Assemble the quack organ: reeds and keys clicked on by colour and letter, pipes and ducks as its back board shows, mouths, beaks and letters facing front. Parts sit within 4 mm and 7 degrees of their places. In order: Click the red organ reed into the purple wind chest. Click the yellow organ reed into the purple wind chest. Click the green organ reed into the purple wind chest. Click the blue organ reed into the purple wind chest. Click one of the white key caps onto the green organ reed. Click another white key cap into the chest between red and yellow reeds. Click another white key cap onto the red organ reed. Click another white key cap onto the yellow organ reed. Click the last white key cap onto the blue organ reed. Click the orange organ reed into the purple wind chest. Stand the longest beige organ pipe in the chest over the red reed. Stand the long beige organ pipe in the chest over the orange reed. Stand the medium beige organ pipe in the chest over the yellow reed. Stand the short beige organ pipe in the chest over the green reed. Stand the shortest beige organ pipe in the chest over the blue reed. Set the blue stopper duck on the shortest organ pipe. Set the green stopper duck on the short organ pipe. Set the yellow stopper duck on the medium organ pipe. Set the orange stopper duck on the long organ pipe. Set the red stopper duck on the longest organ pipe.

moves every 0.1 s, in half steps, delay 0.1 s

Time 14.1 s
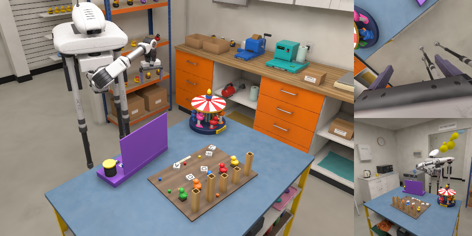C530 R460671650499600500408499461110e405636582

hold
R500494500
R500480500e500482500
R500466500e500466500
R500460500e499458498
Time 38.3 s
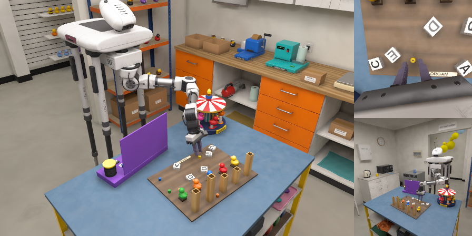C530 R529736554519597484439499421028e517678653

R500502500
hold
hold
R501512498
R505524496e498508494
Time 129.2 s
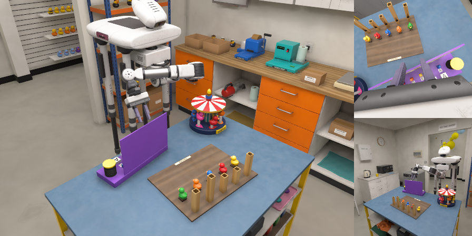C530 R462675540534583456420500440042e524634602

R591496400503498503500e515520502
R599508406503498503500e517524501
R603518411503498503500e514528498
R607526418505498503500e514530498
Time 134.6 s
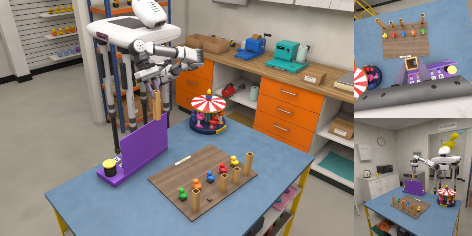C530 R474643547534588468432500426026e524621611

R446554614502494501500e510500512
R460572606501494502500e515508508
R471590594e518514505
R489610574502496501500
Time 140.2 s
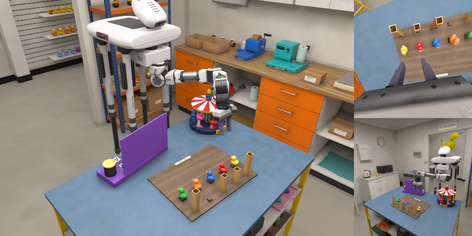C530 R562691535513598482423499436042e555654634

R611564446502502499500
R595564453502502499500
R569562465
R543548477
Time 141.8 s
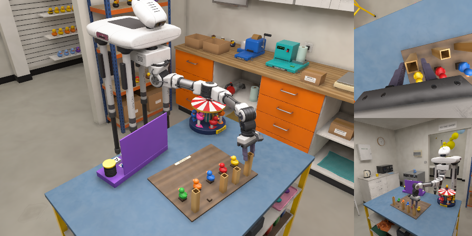C530 R588718521511598483422498438041e545668613

hold
hold
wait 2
R500490500
R498474501
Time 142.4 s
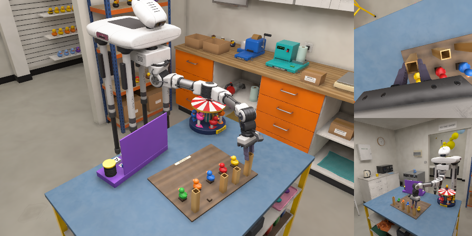C530 R589718521511598483422499438026e545668613

R496440499
R489410499
R470388498e491440497
R450382500e494436502
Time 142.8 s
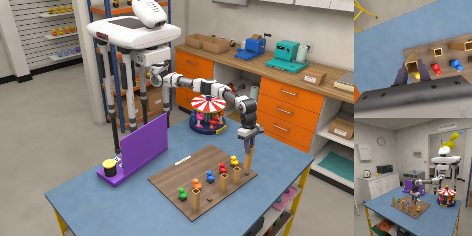C530 R587704521511598483422498437025e545663613

R432386501502498499500e494442508
R418396503502496499500e495448510
R406406505500496500500e498454513
R400412509501496502500e494456516
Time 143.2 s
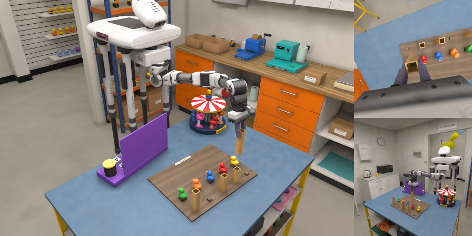C530 R572681522513598484423500436025e544651614

R393418513501494502500
R388424516501494502500
R385432519500494500500
R383438522
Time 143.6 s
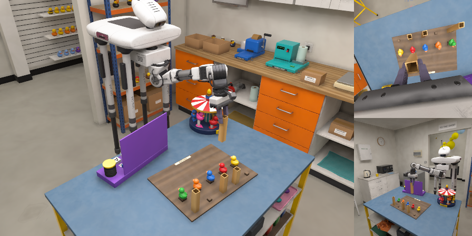C530 R550665525513598484425499433025e542642617

R381444527501496502500e486464502
R377450530501494502500e484464501
R377454536501494502500e483468499
R376460539501494502500e482474495
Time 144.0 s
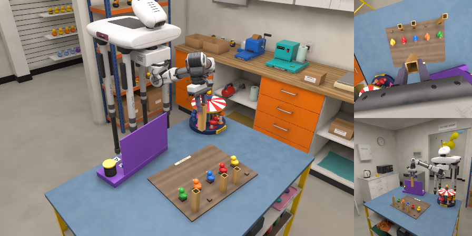C530 R526653531514598485428500431025e540635618

R377468543501494502500e479474494
R376474545501494502500e479474492
R375484551501496502500e478476490
R377490555501496502500e478478490
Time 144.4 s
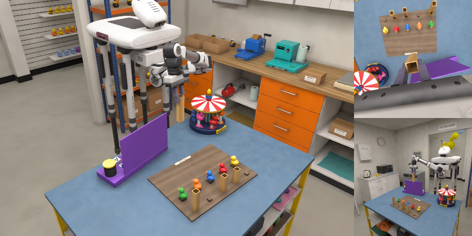C530 R500646540514598485431499428025e536630617

R380504560501494502500e478482488
R381516562501494502500e477484486
R388536564501494502500e479490485
R396552564e482498482
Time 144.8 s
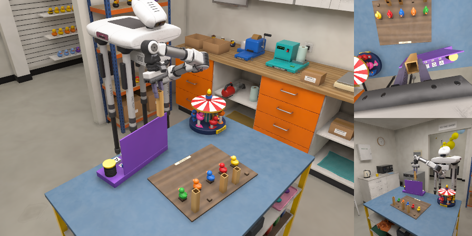C530 R476648553515598486434499425025e531625615

R411576560501496502500e491508482
R429596550502496501500e496518480
R454616536
R477628519501498502500
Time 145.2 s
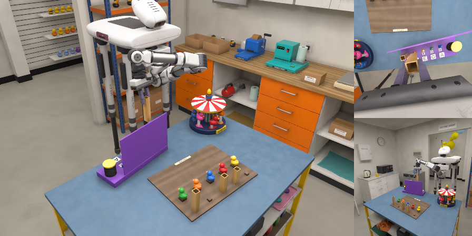C530 R460664565516598487436500423025e529626611

R497634505
R509628495e522554489
R512606492e517544493
R510578493e513532496
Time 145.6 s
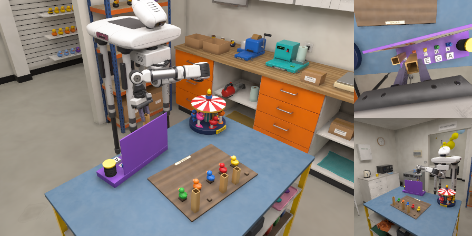C530 R459691566515598487437500423025e532637608

R507546496
R503522497
hold
hold
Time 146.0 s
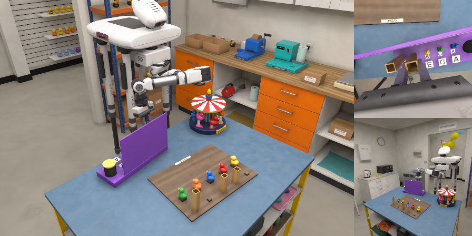C530 R460700565515598487437499423025e534641607

hold
hold
R502512499
R501524498
R499536498
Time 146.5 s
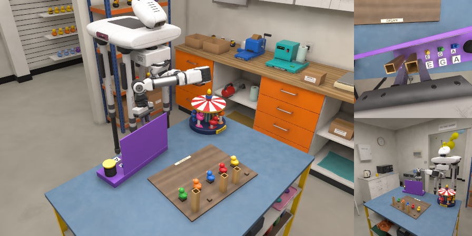C530 R460701565515598487437500423025e534642607

R500538500
R501536502
R500530500
R498520501
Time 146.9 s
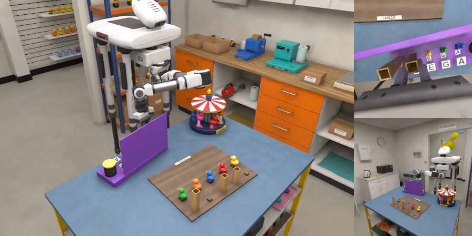C530 R460709565515598487437499423026e535646606

R500512500
R500506500
hold
hold
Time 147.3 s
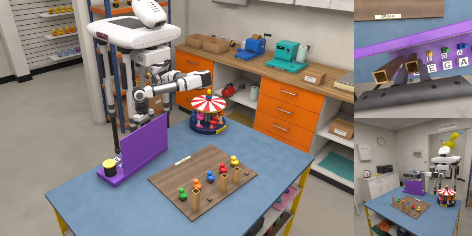C530 R460711565515598487437499423026e535647605

R500500500500500500512
hold
hold
hold
R500496500
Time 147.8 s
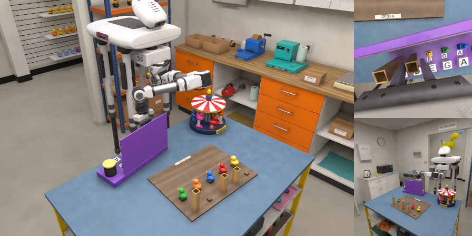C530 R460711565515598487437499423037e535647605

R498486501
R495468504e495478504
R491446505
R493422498499500498500
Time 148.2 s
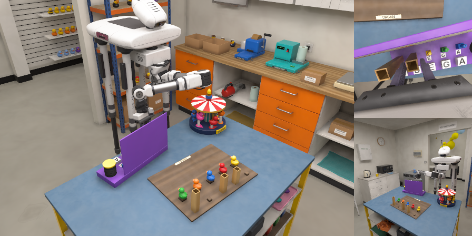C530 R460708565515598487437499423038e534646605

R496400487496502495500
R505390467493502492500e475442507
R517392443490504488500
R532412418487506485504
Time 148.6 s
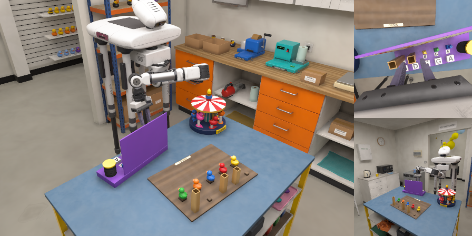C530 R459689562518597484436500423038e531636607

R547442397484508482500
R559472382484508480500e481486491
R564496377482506480500e484496488
R566514376482508480500e493528475
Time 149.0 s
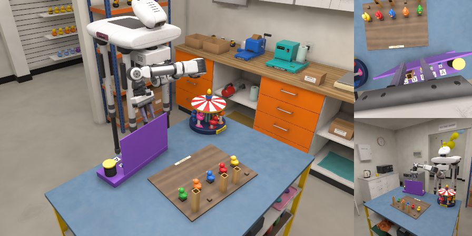C530 R468676542528592474432500427042e526630606

R567528380482508480500e499550469
R568540384482508480500e498546473
R569548386480508481500e498536480
R568552390480508481500e496534480
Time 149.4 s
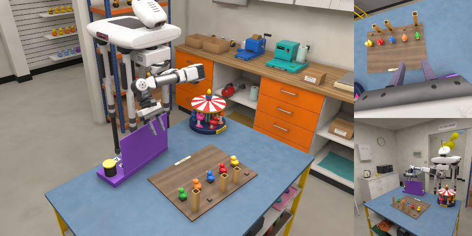C530 R481680518538584462429500430042e525637600

R567558395480508483500e499540482
R568566399481508485500e498548480
R569570402483508486500e496552478
R568574407486506487500e491556476
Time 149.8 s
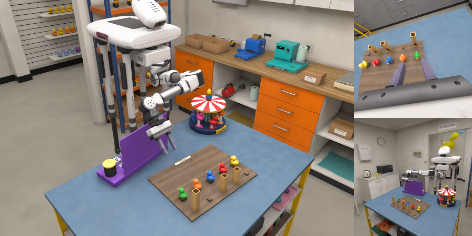C530 R495691496545574449425500433042e524645596

R568578411489504491500e484556473
R559572424
R548558442497502497500
R532540461
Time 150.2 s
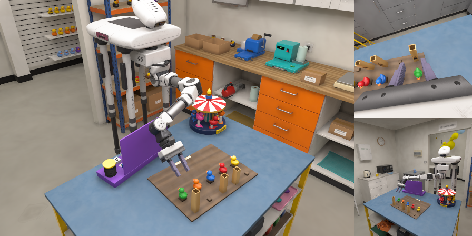C530 R508706478548567444424500435042e520656591

R517524478
R506512492
hold
hold
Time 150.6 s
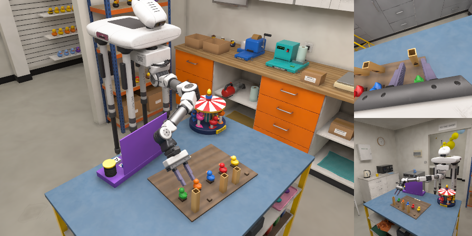C530 R512711472548566443424500436042e518661589

hold
R517524480
R532544461501502502500
R534548461
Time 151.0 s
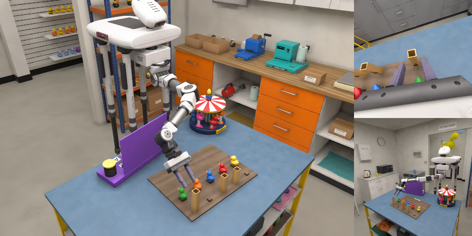C530 R515715470548567443423500436042e517662588

R526534469500500500477
R514518483
R506508492
hold
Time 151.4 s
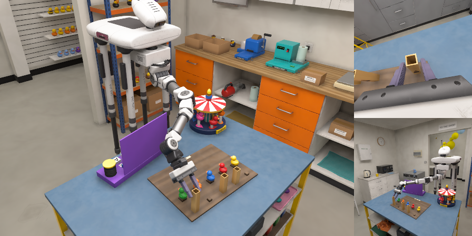C530 R519721465548567443423500436032e512669585

hold
R500502500
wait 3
R500490500e500490500
R498476501e500480500
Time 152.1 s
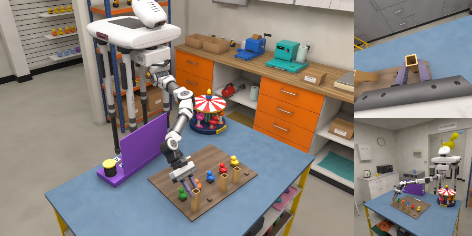C530 R519721464548567443423500436025e512669585

R483446511e511464509
R464420525e516446512
R445402539
R433400549
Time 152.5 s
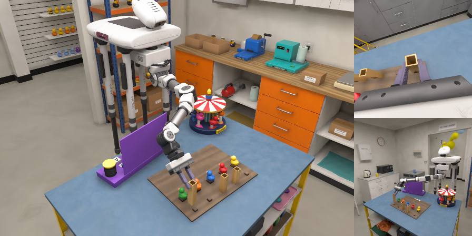C530 R514709468548567443423500436025e514662586

R425402558e513434521
R423404564e506430521
R423408571502498501500e502434520
R422412575506496505500e495440518
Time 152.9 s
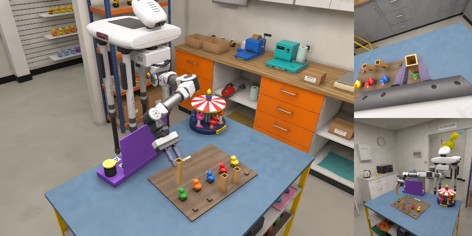C530 R499688480548566442423500436025e517648591

R421418580514494511500e492464509
R421424584522494518500e488478501
R420430590529492527500e483478499
R418434597534492530500e477472500
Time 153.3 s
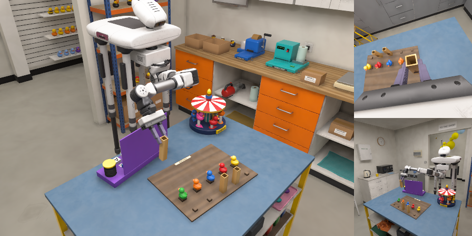C530 R484672497543576452425500434025e516640593

R420438603531492528500e478468502
R421442607526492524500e484460511
R424450610512492513500e491456517
R427462611500492500500e494458521
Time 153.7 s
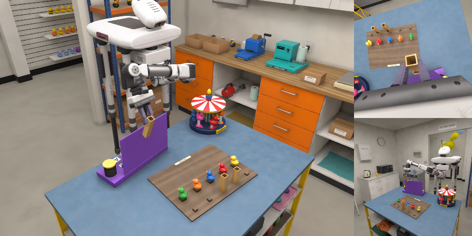C530 R468659518530590470429500430025e513633594

R433484613487492485500e494462521
R443508611478492473500e488462516
R454544599472492469500e481472508
R466578583472492469500e471486494
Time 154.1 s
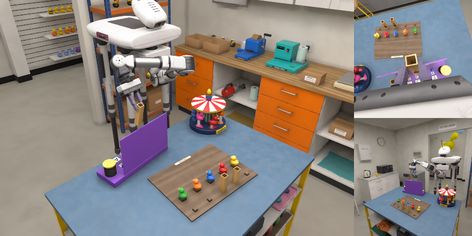C530 R455657541543581461433500426025e511625599

R479606556480494475500e468508478
R487622535487494483500e471528465
R493634519493496492500e477548459
R497634509e484556461
